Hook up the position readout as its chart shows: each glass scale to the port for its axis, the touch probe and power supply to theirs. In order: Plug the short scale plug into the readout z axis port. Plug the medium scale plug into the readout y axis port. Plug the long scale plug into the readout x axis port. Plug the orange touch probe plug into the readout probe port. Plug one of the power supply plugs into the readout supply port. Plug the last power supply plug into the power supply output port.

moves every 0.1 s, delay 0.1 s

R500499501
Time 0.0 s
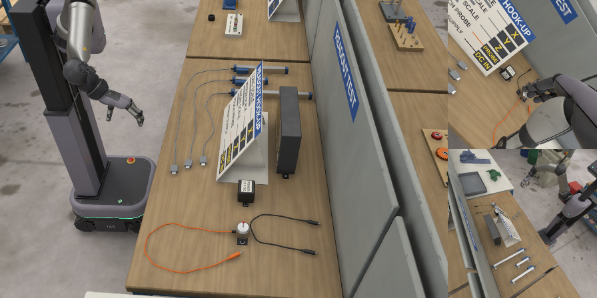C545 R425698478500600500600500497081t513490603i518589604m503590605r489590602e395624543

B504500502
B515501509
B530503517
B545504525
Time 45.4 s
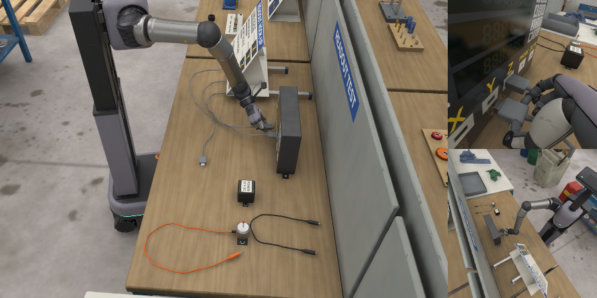C545 R544772551561579494494497400014t512521591i514556592m505537553r492536547e486674562

R506498501498501501500
R507498500499502500500
R507498500501503500500
R507498500502504500500
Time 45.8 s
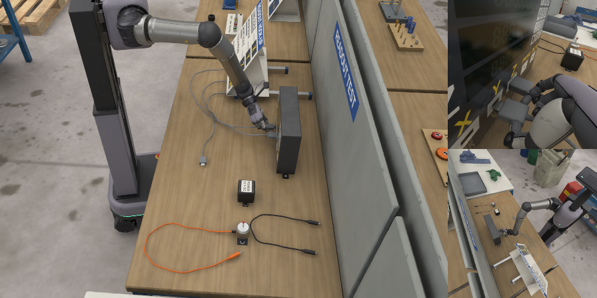C545 R546772551560580492492496400014t512521591i514556592m505537553r492536547e486675563

R507499501503504500500
R509499501504504499500
R511499501503504499500
R513499501503503499500
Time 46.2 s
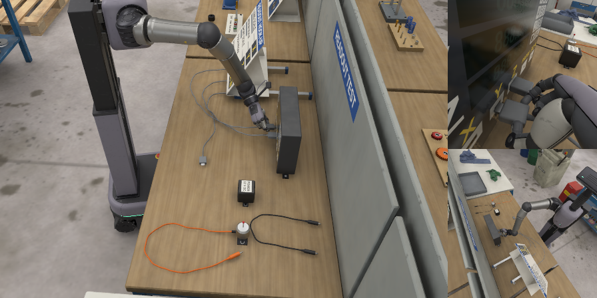C545 R546771551560580492487500401013t509522591i514557593m505537553r492536547e486676563

R514500501t506518492i505479487
R514500500
R513501500
hold
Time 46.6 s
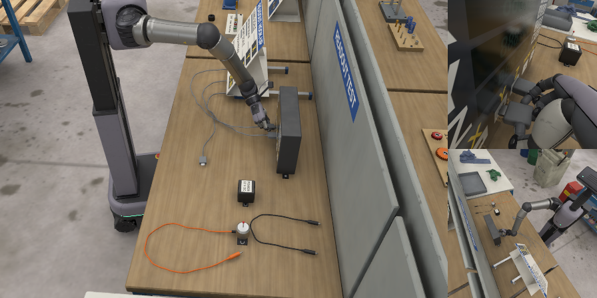C545 R548771550560580492486501401013t506522590i514557592m505537553r492536547e486677563

R510501501t509519492i504479488
hold
hold
R507500501
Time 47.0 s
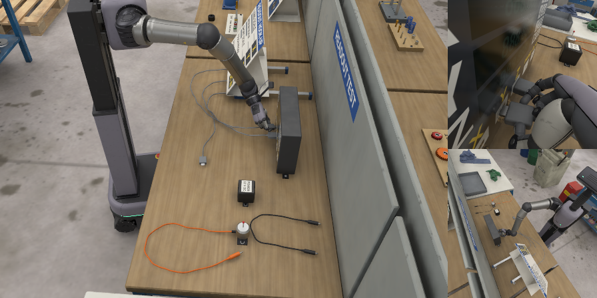C545 R548771550560580492486501401013t506522590i516557593m505538553r492536547e486677563

R504500502
R501500502
R498500502
R496500502
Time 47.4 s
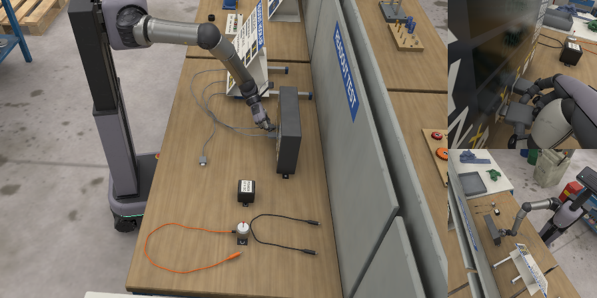C545 R548771550560580492486501401013t507522590i516556593m505538553r492536547e486676563

R494499502
R492499502
R490499502
R490499501
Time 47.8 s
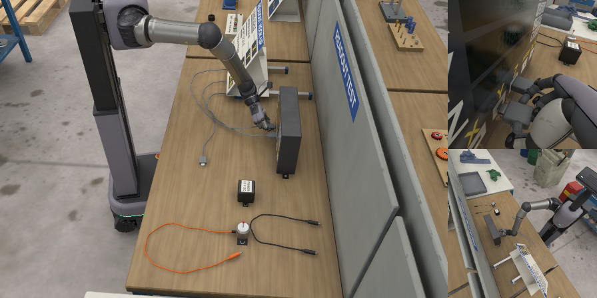C545 R546772551560580493486501401013t510521591i517556593m505537553r492536547e486675562

R490499501
hold
R495499501
hold
